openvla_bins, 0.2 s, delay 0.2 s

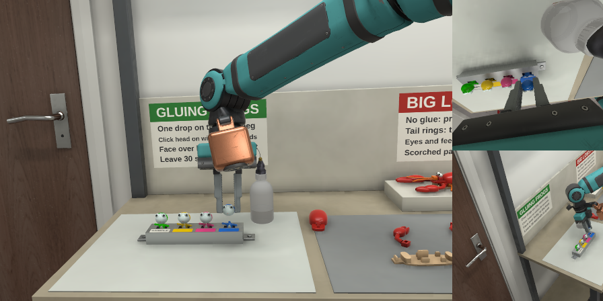R 5 107 761, 2 99 -11, 100 -3 -3, 23. Camera 1122, -5 -98 -20

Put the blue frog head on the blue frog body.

128 129 129 128 128 128 39
